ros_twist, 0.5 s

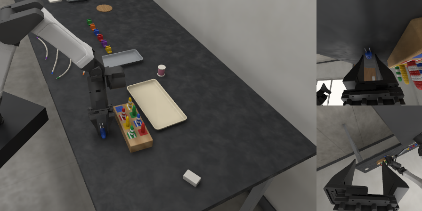R 251 -87 129, 21 69 -69, -57 66 49, 75. L 376 458 14, 41 -49 -77, 77 64 0, 32. Camera 750 -98 780, -22 69 -69, 92 38 8

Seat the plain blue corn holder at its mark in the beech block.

right_twist: {linear: {x: 0.000, y: 0.000, z: 0.000}, angular: {x: 0.00, y: 0.00, z: 0.00}}
right_gripper: {position: 0.075}
left_twist: {linear: {x: -0.002, y: -0.002, z: 0.014}, angular: {x: 0.04, y: 0.14, z: -0.01}}
left_gripper: {position: 0.032}
